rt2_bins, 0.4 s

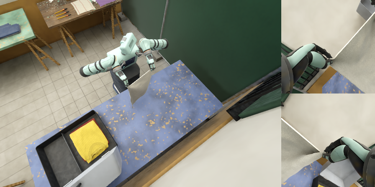R 508 -223 533, 42 -4 -91, 91 -6 42, 0, tips 15 36 103, 18 50 106, 5 45 104. L 501 18 531, 42 -7 -91, -90 14 -42, 0, tips 13 -39 102, 18 -48 105, 2 -43 102. Base. Camera 948 -406 1397, -34 24 -91, 57 82 1

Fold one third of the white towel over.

0 128 126 128 128 128 128 255 128 128 128 128 128 128 128 128 128 128 126 128 128 128 128 255 128 128 128 128 128 128 128 128 128 128 128 128
